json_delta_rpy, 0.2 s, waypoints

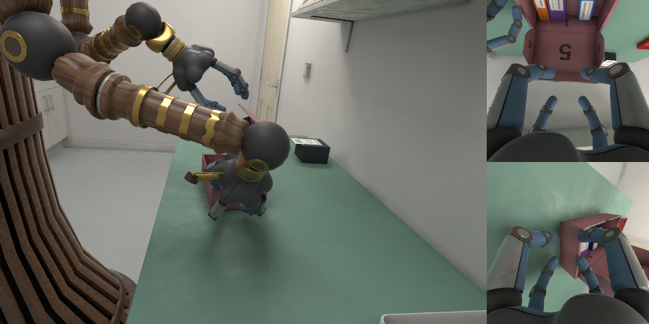R 564 -204 924, -9 70 -70, 62 59 52, 63, tips 0 -42 179, 41 -1 178, -1 41 178, -42 0 178. L 562 -51 1134, 79 9 -61, -52 65 -56, 76, tips 0 48 179, 48 0 179, 0 -48 179, -47 0 179. Base. Camera 483 -849 1266, 15 92 -36, 99 -12 9

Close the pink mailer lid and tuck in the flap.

{"right": {"position": {"x": -2.9, "y": 0.4, "z": -8.8}, "rotation": {"roll": -1.6, "pitch": 1.1, "yaw": -0.4}, "grip": 0.25, "index": {"index_x": 1.0, "index_y": 0.7, "index_z": 1.0}, "middle": {"middle_x": -12.4, "middle_y": -19.4, "middle_z": -7.5}, "ring": {"ring_x": -0.1, "ring_y": 0.0, "ring_z": -0.1}}, "left": {"position": {"x": 7.9, "y": 0.3, "z": 11.9}, "rotation": {"roll": -1.1, "pitch": 12.7, "yaw": 0.4}, "thumb": {"thumb_x": 0.0, "thumb_y": -0.2, "thumb_z": 0.0}, "index": {"index_x": 0.3, "index_y": 0.0, "index_z": 0.1}, "middle": {"middle_x": -0.1, "middle_y": 0.3, "middle_z": -0.1}, "ring": {"ring_x": 0.1, "ring_y": -0.1, "ring_z": -0.1}}}
